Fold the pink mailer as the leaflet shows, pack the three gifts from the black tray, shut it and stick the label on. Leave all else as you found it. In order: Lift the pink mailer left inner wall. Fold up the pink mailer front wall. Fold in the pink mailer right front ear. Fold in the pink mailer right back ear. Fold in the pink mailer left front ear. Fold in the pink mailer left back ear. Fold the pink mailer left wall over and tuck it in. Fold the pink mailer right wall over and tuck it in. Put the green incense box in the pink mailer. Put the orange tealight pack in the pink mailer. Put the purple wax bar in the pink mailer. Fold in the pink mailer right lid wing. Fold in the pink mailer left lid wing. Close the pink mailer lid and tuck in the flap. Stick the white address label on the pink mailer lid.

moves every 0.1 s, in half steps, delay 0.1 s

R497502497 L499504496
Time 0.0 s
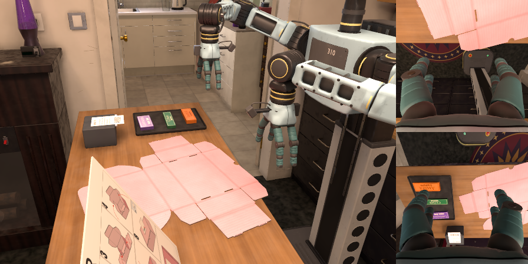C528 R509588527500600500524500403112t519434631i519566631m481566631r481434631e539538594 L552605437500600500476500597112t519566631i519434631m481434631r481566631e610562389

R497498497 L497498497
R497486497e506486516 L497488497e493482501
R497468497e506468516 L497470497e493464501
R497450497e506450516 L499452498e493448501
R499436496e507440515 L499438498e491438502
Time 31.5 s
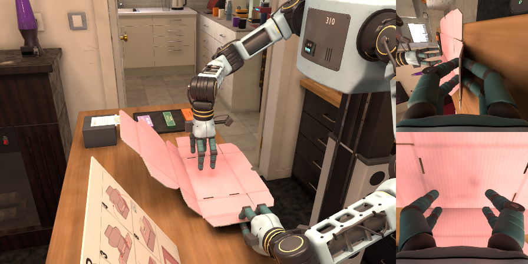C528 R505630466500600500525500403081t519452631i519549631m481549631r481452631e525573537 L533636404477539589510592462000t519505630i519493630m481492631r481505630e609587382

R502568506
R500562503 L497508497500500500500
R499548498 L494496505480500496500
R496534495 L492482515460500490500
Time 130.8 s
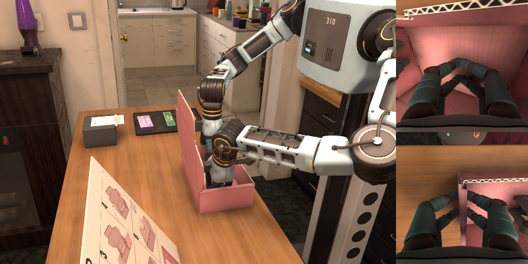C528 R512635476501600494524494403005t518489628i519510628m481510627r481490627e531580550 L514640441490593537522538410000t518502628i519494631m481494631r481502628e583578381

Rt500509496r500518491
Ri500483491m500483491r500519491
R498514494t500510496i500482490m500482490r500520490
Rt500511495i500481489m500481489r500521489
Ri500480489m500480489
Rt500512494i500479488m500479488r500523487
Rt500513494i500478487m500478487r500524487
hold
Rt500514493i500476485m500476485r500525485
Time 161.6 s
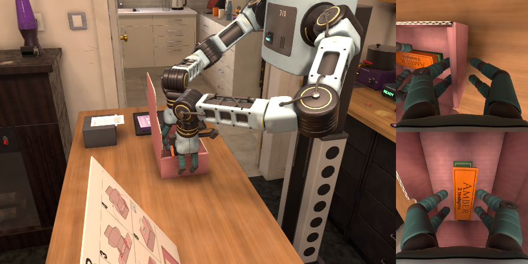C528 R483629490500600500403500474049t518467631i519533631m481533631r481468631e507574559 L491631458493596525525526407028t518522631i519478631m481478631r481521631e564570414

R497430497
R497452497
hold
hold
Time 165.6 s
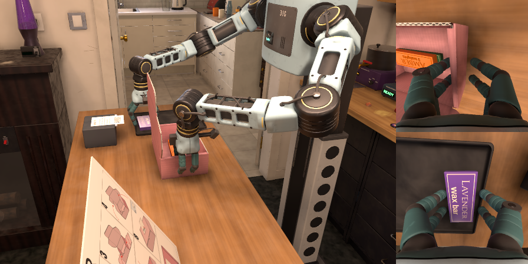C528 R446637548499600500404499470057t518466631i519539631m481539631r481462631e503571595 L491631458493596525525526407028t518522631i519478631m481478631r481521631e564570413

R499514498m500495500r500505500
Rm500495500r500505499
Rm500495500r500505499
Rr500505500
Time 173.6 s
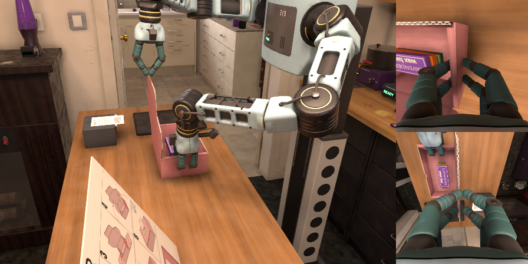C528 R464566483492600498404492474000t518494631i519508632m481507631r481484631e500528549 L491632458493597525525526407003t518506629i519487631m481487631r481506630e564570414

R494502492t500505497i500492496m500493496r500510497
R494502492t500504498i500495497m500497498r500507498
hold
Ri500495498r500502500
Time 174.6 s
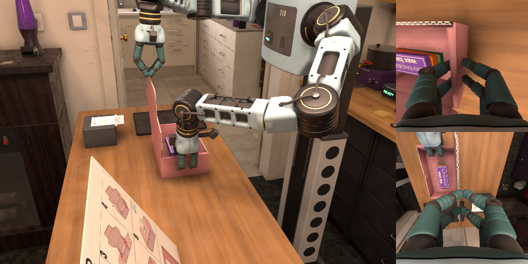C528 R464569483491600498404491474000t518495631i519508631m481504629r481490630e498531551 L491632458493597525525526407003t518506629i519487631m481487631r481506630e564570414

R502528496
R505522496t500502499
Rt500504498i500493497m500495498r500506498
R499518496
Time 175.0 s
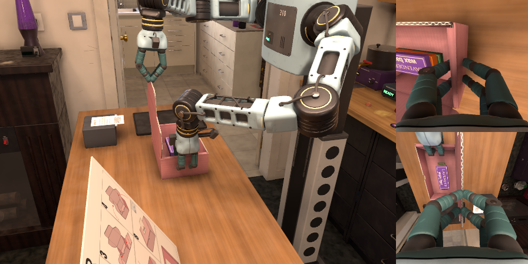C528 R466572484491600497404490474000t518496630i519507630m481504629r481490630e498532552 L491632458493597525525526407003t518506629i519487631m481487631r481506630e564570414

Rr500505498
Ri500493497
Lt500479488m500537474
hold
R502520496
R516522500
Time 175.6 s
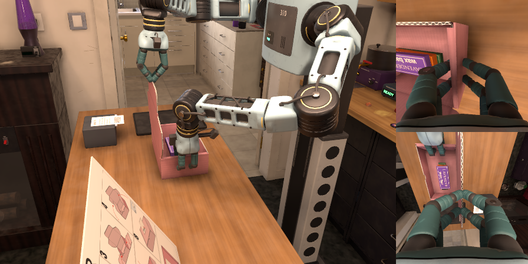C528 R466572484491600497404490474000t518496630i519506630m481503628r481491630e498532552 L491632458493597525525526407003t518506629i519487631m481487631r481506630e564570414

R532526504
R543534508
R547544509e480528551
R545556509e483530551
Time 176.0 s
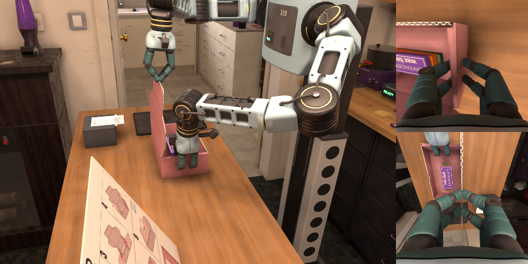C528 R473573486490599497404490474000t518495630i519506630m481502627r481490630e496534557 L491632458493597525525526407003t518507630i519487631m481487631r481507630e564570414

R536570506
R528572502
R523566502500502500500t500505498i500496499m500497500
R516564500498500507500
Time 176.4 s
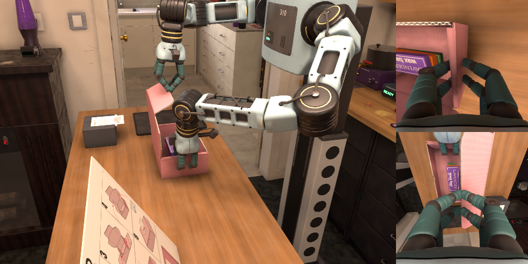C528 R479582487490600497404490474000t518495631i519504629m481502628r481490630e494539561 L491632458493597525525526407003t518506629i519487631m481487631r481506630e564570414

R507566499496500520500
R500566497491500536500i500495498
R495564497488502550500t500507497i500494497m500495498r500507497
R490560495484500561500t500509496i500492496m500494497r500508496e493518541
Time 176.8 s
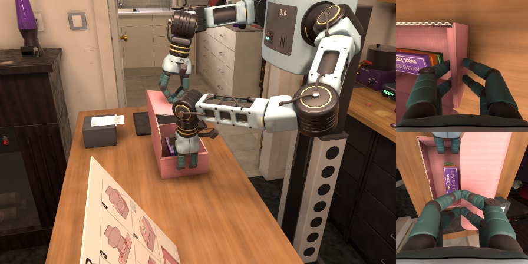C528 R479592487474596494407473475000t518494631i519505630m481503629r481490630e494544565 L491632458493597525525526407003t518506629i519487631m481487631r481506630e564570414

R486558493482500565500i500491496m500493497r500509496e495516534
R482554492482500568500t500510496i500490496m500492496r500510496e497514521
R478550490482500565500t500511495i500488495m500491495r500511495
R475546490484498561500t500512494i500487493m500490494r500512494
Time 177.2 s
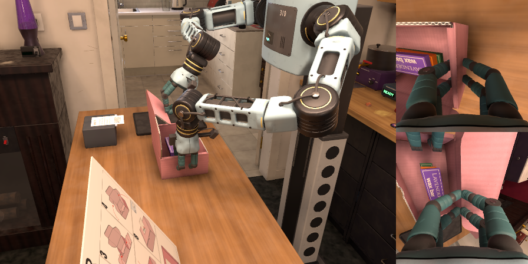C528 R476600487441580485423439480000t518494631i519505630m481502629r481491630e494547567 L491632458493597525525526407003t518506629i519487631m481487631r481506630e564570414

R475538490488498550500t500509496i500490496m500493497r500509496
R478526490490498535500t500503498i500498499m500501500r500501499
R482516492494500521500i500499499
Rt500503498m500501500r500501499 Li500537473m500538473r500467476
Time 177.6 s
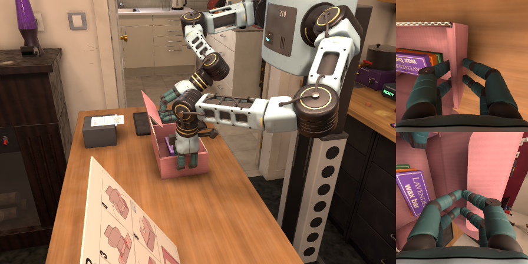C528 R473604486425563480439422484000t518494631i519506630m481504629r481490630e494550566 L491631458493597525525526407003t518506629i519487631m481487631r481507630e564570414

R503496497503500492500
R522476505510500462500t500503499m500499500e491478521
R535452507518500438500i500499500e488464526
R538428507520500422500e488456520
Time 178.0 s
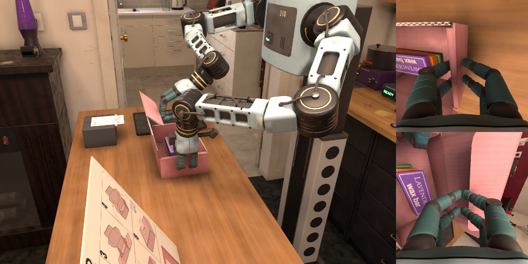C528 R475602486431570481432428482000t518494631i519506629m481504629r481490630e494549566 L491631458493597525525526407003t518506629i519487631m481487631r481507630e564570414

R531406505522500418500r500502500
R524384500521500419500
R508392525507496428500t500502499
R484430571482492442500m500498499
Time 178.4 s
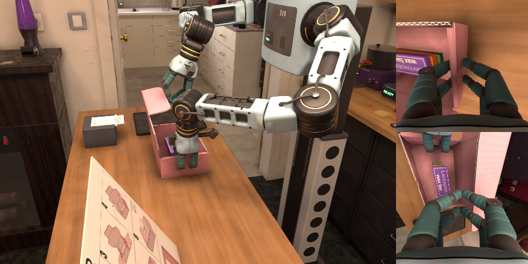C528 R481585488471595492408470476000t518494631i519507630m481504630r481490630e493541567 L491632458493597525525526407003t518507630i519487631m481487631r481507630e564570414

R461472617460490456500
R446502649445492463500i500498499e521552734
R438518658440492467500
R434532654437492467500
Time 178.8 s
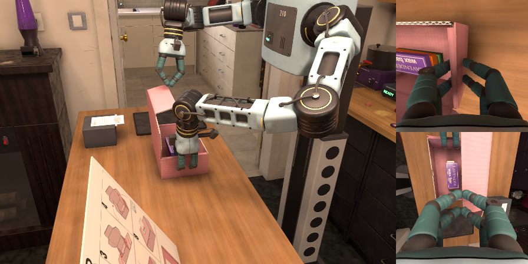C528 R475582505492595470404485476000t518494631i519507630m481504630r481490630e492545588 L491632458493597525525526407003t518507630i519487631m481487631r481507630e564570414

R427554630436492468500
R415582601437494470500
R403608575438496471500
R396626557441496471500
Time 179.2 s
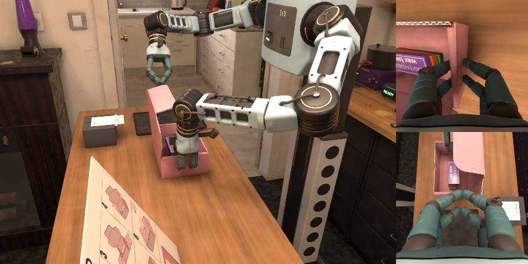C528 R463593526513576436403495475000t518494631i519507630m481504630r481490630e505557616 L491631458493597525525526407003t518507630i519487631m481487631r481507630e564570413

R413612540451498476500
R446576523
R475538508485500495500
hold
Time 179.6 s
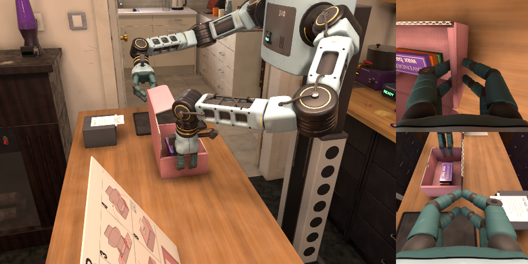C528 R452606531521559422403500474000t518494631i519507630m481504630r481490630e505566610 L491632458493597525525526407003t518507630i519487631m481487631r481507630e564570413

Lt500480489m500538472
hold
hold
hold
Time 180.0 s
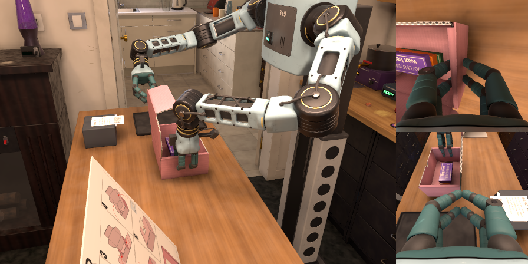C528 R452606531521558422403500474000t518494631i519507630m481504630r481490630e505566610 L491632458493597525525526407003t518507630i519487631m481487631r481507630e564570414

hold
R499502498
R500502500
hold
hold
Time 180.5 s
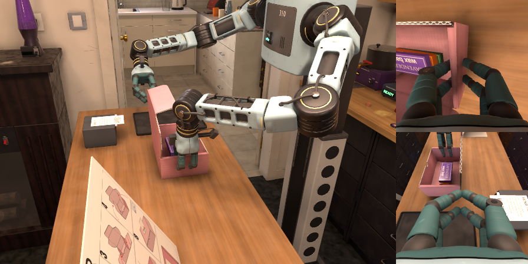C528 R452606532521559422403500474000t518494631i519507630m481504630r481490630e505566610 L491632458493597525525526407003t518507630i519487631m481487631r481507630e564570414

Rt500503498
hold
Rt500503499
R499502496
R502502487500502500500
R507504478500504500500
R509504471
R509504471
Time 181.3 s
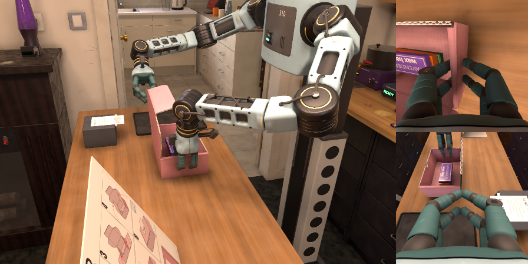C528 R453606530520559421403500475000t518494631i519507630m481504630r481490630e506566611 L491632458493597525525526407003t518507630i519487631m481487631r481507630e564570414

R513502478
R520502486
R529502491
R539502490e522494541
